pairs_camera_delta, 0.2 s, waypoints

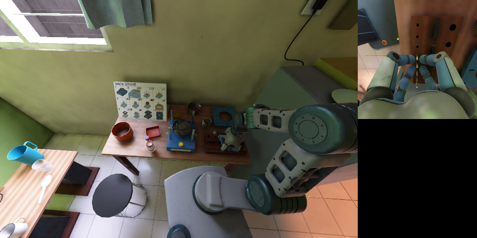R 284 160 734, 0 61 79, 74 -53 41, 22, tips 0 -21 157, 20 0 157, 0 20 158, -20 0 157. Base. Head -11 52. Camera 771, 0 -61 -79

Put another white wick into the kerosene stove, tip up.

position x=+1 y=+6 z=+6 rotation rx=+0.2 ry=+0.5 rz=+0.3 grip=-1 index index_x=+0 index_y=+0 index_z=+0 middle middle_x=+0 middle_y=+0 middle_z=+0 ring ring_x=+0 ring_y=+0 ring_z=+0 | base forward=+0 left=+0 turn_left=+0.0 | head pan=+0.1 tilt=+0.0
